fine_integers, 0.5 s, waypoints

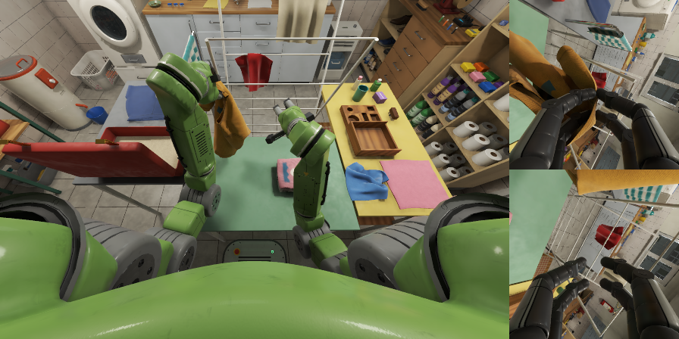R 531 -103 1182, 86 8 -51, 40 51 76, 19, tips 19 -18 147, 18 18 147, -18 16 146, -18 -16 146. L 568 133 1271, 83 1 -56, 53 30 79, 0, tips 19 9 145, 18 -6 143, -18 -7 144, -18 7 144. Base. Head 0 62. Camera 97 0 1603, 47 0 -88, 0 -100 0
53050,-10282,118207,10381,19169,6887,1942,1886,-1781,14680,1842,1761,14693,-1842,1606,14645,-1842,-1575,14648,56840,13253,127133,13362,18230,7146,0,1853,886,14452,1842,-568,14346,-1842,-694,14382,-1842,698,14405,0,0,0,9,10828

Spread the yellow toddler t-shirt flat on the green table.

52297,-10990,116000,7648,19284,5916,2153,1885,-1817,14699,1842,1893,14644,-1842,1824,14644,-1842,-1951,14650,57382,12038,127436,11864,19531,8047,0,1848,-1091,13368,1842,2247,12586,-1842,2126,12620,-1842,-2129,12618,8,-9,0,3,10825
